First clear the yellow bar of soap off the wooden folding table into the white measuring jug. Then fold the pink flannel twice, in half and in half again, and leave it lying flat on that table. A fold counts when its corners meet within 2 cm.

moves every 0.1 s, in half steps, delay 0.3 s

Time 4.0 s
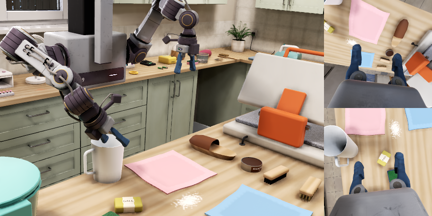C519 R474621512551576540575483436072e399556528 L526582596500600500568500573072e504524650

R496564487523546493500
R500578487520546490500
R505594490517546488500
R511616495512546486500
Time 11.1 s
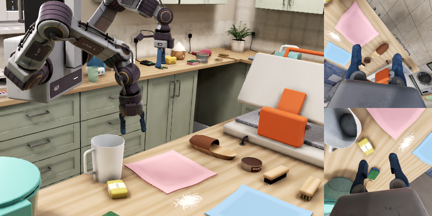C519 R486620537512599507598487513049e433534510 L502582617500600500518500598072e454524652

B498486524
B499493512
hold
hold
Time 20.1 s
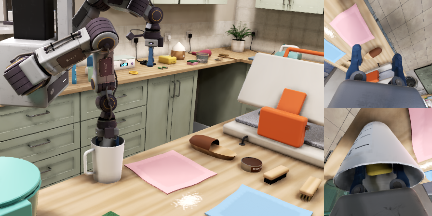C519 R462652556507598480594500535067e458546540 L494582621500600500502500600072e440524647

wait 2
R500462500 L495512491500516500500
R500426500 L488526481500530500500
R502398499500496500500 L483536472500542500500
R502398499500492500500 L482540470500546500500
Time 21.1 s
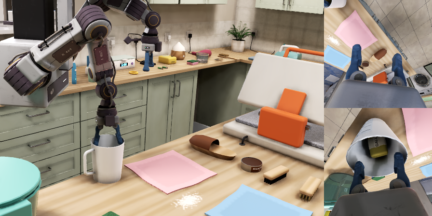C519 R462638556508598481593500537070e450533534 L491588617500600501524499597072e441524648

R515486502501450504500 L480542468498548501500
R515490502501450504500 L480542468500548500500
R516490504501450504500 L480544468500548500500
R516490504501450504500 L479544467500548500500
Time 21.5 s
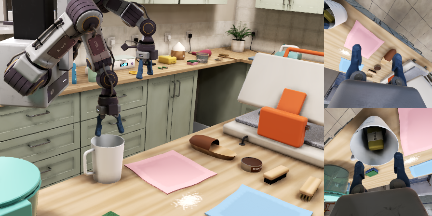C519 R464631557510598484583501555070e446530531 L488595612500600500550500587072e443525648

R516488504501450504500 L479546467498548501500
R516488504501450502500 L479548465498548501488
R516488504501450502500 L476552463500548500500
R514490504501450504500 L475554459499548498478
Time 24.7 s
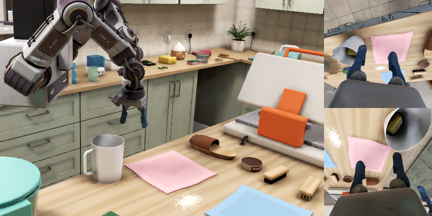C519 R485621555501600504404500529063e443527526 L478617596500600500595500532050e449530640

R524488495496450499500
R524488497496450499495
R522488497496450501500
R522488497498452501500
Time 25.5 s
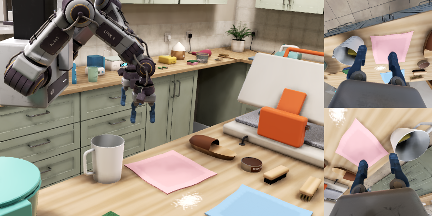C519 R492617553500600500404500473050e443527533 L478617596500600500595500532050e449530640

hold
R500500500
hold
B502497504
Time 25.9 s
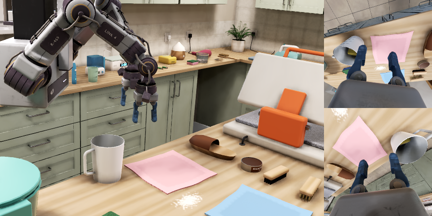C519 R493616553500600500405500468050e443527533 L478616596500600500595500532050e449530640

B508489516
B518478532
B527467549
B535459561
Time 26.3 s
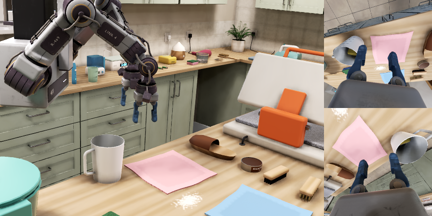C519 R494617553499600500406500467050e445527532 L479617596500600500594500534050e449530639

B539454569
B541452572
B539454570
L500500500 B535459562
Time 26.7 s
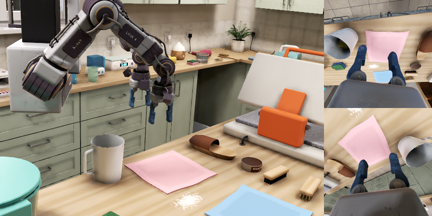C519 R512617554500600500412500452050e466527526 L490617594500600499588500548050e453530632

B528467549
B519477534
B508489517
hold
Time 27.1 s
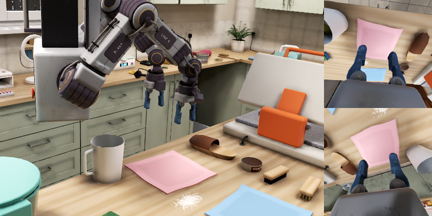C519 R529616558500600500422500438050e486527523 L501616594500600499578500562050e457530626

hold
hold
hold
hold
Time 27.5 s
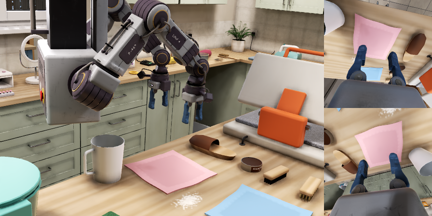C519 R533617560499600500424499434050e495527523 L503617594500600500575500566050e460530623

R500540500 L500540500
R501580498 L500580500
R501614496 L499616498
R501624496 L499624498
R499628496 L499628498
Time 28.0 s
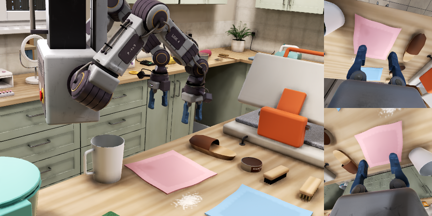C519 R533617560500600500424500435050e495527523 L503617594500600500576500566050e460531624

R499630498 L500628500
R499630498 L500628500
R501622498 L502622499
R499588498 L499588498501502498500
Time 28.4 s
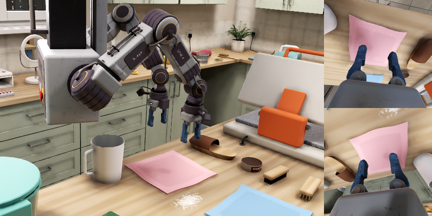C519 R533636560499600500424499435050e503537528 L503636594500600500576501566050e469540622

L499550498
R500518500
L501504502500500500500
hold
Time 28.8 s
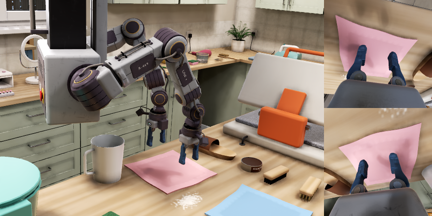C519 R533656559499600500424499435050e509550533 L504656594499600500576501565050e477553620

L500500500
hold
R500512500 L500512500
R500534500 L500534500e511532503
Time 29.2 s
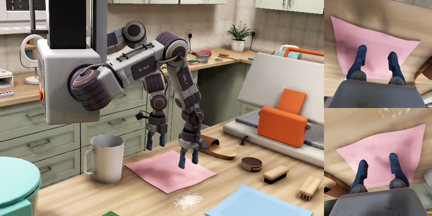C519 R533658559500600500424500435050e510551534 L503658594500600500576500565050e478555620

R500554500 L501554502
R500562500 L500562500
R500558500 L498558501
R500550500 L498550501
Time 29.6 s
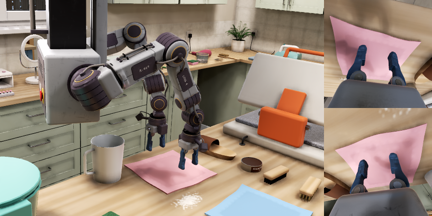C519 R533660559500600500424500435050e511553534 L504660594500600500576500565050e478556619

R500538500 L500538500
L500522500
R500510500
hold
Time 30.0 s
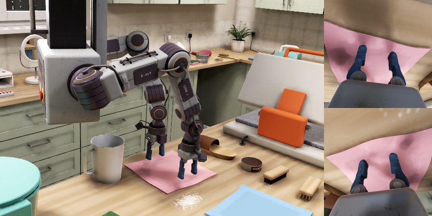C519 R533669559499600500424499435050e513561536 L503669594500600500576500565050e481564619

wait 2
R499504498500502500490 L500504500500500500490
R501504498500502500490 L499504502500500500490
R499504498500500500490 L500504500500500500490
hold
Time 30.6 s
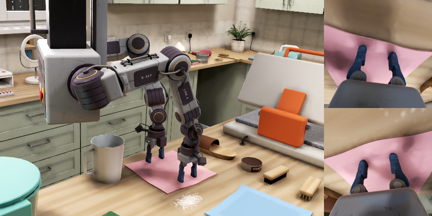C519 R533671559500600500424500435050e513563537 L503671594500600500576500565050e481566618

R498506499500500500490 L498506501500500500490
R497506497500500500490 L496506501500500500490
R498506499500500500490 L496506501500500500490
R498506499498500501490 L498506499500500500490
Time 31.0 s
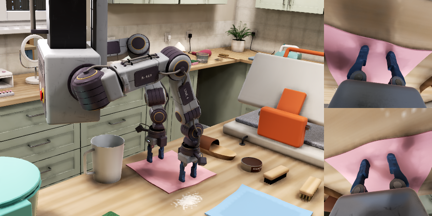C519 R534671559500600500424500435041e513563537 L504671594500600500576500565037e481566618

R498504499498500501490 L498504501500500500490
R497504497498500501490 L496504501500500500490
R497502497500500500490 L496502501500500500491
R498500499500500500491 L498500501500500500493
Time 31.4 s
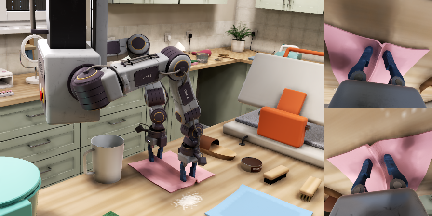C519 R534671560500600500424500435022e513563537 L504671594500600500576500565019e481566619

R498500499500500500493 L498498501500500500495
R499492498 L498492501
R500464500e498470486 L498464501
R501430502 L501432502
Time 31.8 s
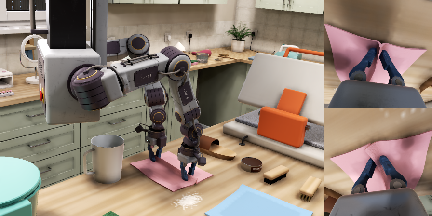C519 R533671559500600500424500435005e513563537 L504671594500600500576500565005e481566619

R506404505 L507406504
R511396509 L513396509501500502490
R518398518 L519396515
R527404525 L528404523
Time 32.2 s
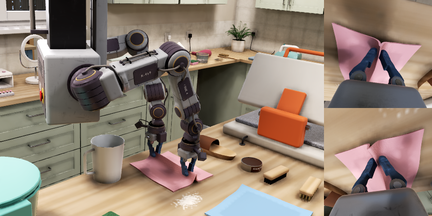C519 R533665559500600500424500435005e513559535 L503665594501600500576500565005e480562620

R540422536 L540422536
R554442546 L554444546
R568468559 L568466559
R579484566 L577484567
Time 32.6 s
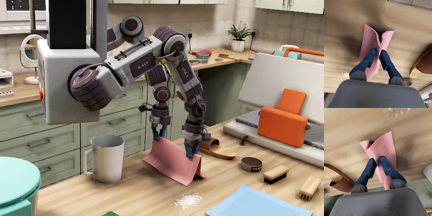C519 R537647563500600500424500435005e508546533 L507647598500600500576500565004e474548622

R584496571 L582494571
R579500568 L579500568
R557502550 L559500549
R532500528 L533500527
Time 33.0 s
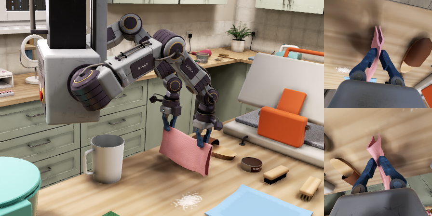C519 R549643573500600500424500435005e508553538 L519643607499600500576501565004e475549623

hold
hold
hold
hold
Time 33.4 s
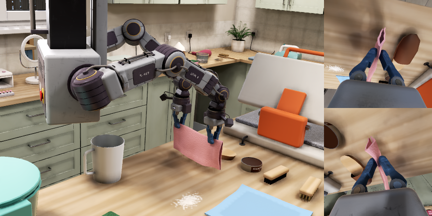C519 R556643579500600500424500435005e509562542 L526643614499600500576501565004e476553622

hold
hold
hold
hold
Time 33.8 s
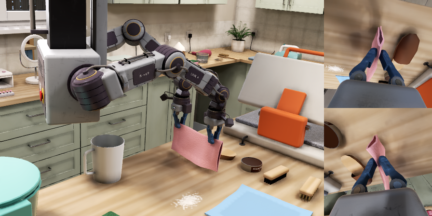C519 R556643579500600500424500435005e509562542 L526643614500600500576500565004e476553622

hold
R488520487509500489500 L486520490509500489500
R474540477519500480500 L472538477518500478500e499494496
R458554465525500472500 L458552465524500470500e500496487
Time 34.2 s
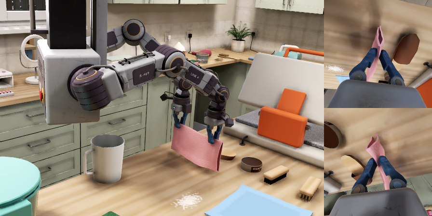C519 R556643579500600500424500435005e509562542 L526643614500600500576500565004e476553622

R450554461525500472500 L452556460526500469500e507504475
R450552459523500472500 L452554458525502472500
R450550459522500475500e512484465 L451552456522502475500
R447550458522500477500 L449552457520500475500
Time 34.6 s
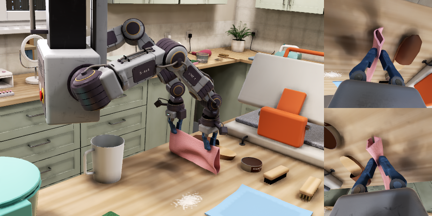C519 R551650575513599511425517436005e510555537 L521650609513599511575483564004e477552621

R447550456520500477500 L449552457520500477500e521548454
R447550456520500477500 L449552455520500477500e523564459
R449550455518500478500 L449550455520500477500e523580459
R449550455518500478500 L449550455518500478500e520590454
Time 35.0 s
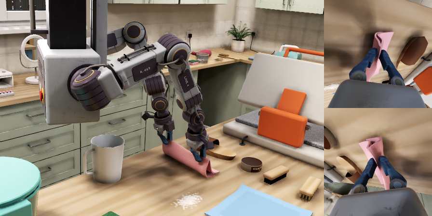C519 R544658569525595521428532438005e511553533 L514658604525595521572468562004e478554615

R451546456517500480500 L449546457517500480500e515596452
R465534469512500486500 L463534467512500486500e508574464
R480518483
hold
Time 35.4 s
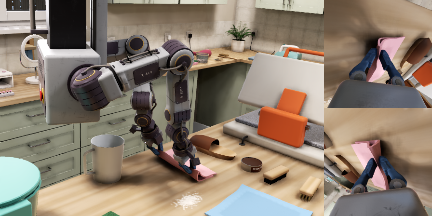C519 R536666562536588531433547442005e514557530 L506666596536588531567453558004e482566608

hold
hold
hold
R502498501500500500505 L501498502500500500510
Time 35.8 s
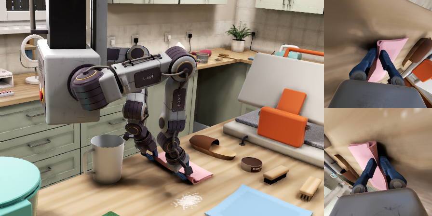C519 R532669558540585534436553444005e517561529 L503669593540585534564447555004e483575604

R503496503502500499514 L502496501500500500515e501504510
R506494505 L503492503
R506492505500500500520 L505492503500500500521
R506492505 L504492505
R501490502500500500506 L503490503500500500510
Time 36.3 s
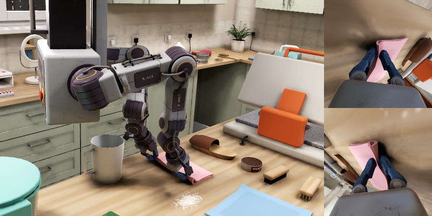C519 R532669559540585535436553445015e517561528 L503669593540585534564447556012e483575605

R489480491 L491480492
R477466480501502502500 L480468481500502500500
R472450475499508509500 L473454475494508502500
R475442478497514518500 L477442478489516505500
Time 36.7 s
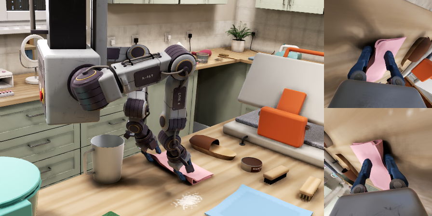C519 R533667559540585535436553445030e516559528 L503667594540585534564447556030e483574606

R486440494496522526500 L490438488480524510500
R497442509497526532508 L507440496476530516506
R507456531499530538500 L531454507474532518500
R517472549502532539516 L553470515472534519512
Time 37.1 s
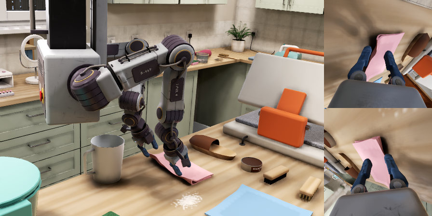C519 R529660556537587532430549447030e514553526 L499660590540587529568450554030e483569606

R523486568502532541500 L570486525473536521500e467496619
R526496578503530539514 L580496530473536521508
R528500586505530538500 L586502534473536523500
R529502587505530538510 L588502536473536523508
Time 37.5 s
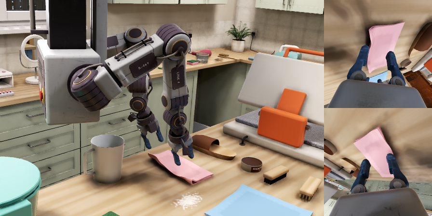C519 R530653561523593527414533460043e511545524 L504653591534593510581465547042e479560622

R529504587508530539500 L591502537471536521500
R527504582507530538500 L589502538473536521508
R518502559506522527500 L589502538473536521500
R510500533 L581502534475534520500
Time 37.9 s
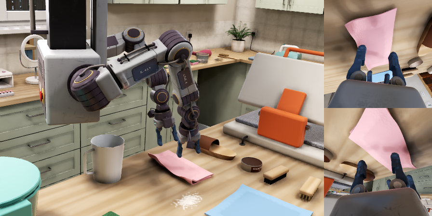C519 R535653576505596527403511478061e513552528 L519653597520597489594484532054e475563636

R503500511 L559500524481526514500
L533498513
R500500500500500500500
hold
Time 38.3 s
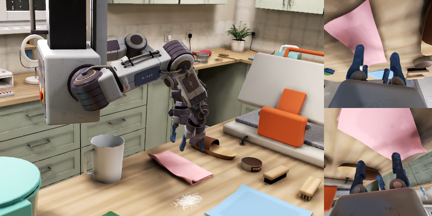C519 R537653583496596529401500488061e515558530 L531654602506596474599498516060e478568633

R500500500
hold
B500502498
B499506491
L500500500 B499513481
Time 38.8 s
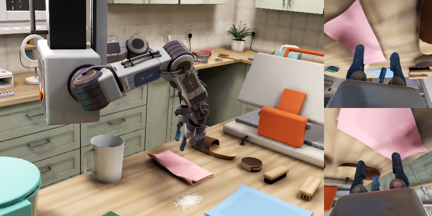C519 R538653584496596529401500488061e515558530 L534653603503596471599500512060e479570630

B499521471
B500528461
B500534452
B500540443
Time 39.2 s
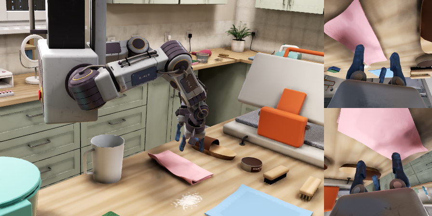C519 R537653583497596529400500491061e513558530 L534653602502596471600500509060e480570630

B499545436
B500550430
B500554424
B501557420
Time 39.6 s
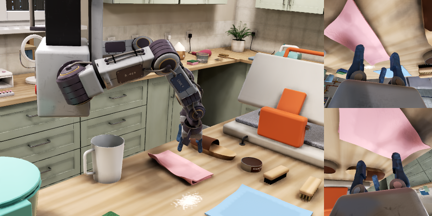C519 R535653580502596529400500508061e502558532 L535653600498596471600500492060e487570637

B501558417
B501559415
B501560415
B501560416
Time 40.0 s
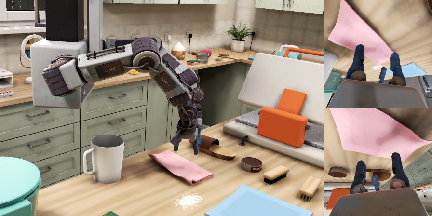C519 R531653578509596528405500530061e488558538 L536653597491596472595500470060e497570644

B501558418
B501555421
B500552426
B500548431
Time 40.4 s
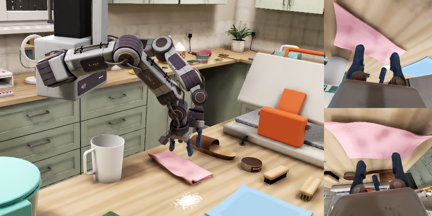C519 R526653576515596525415500552061e475558548 L536653593485596475585500447060e510570648

B500544438
B500538446
B499532455
B499525464
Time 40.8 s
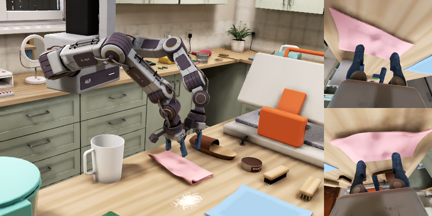C519 R522653575520596522427500569061e466558558 L535653590480596479573500431060e520570649

B499519473
B500512483
hold
hold
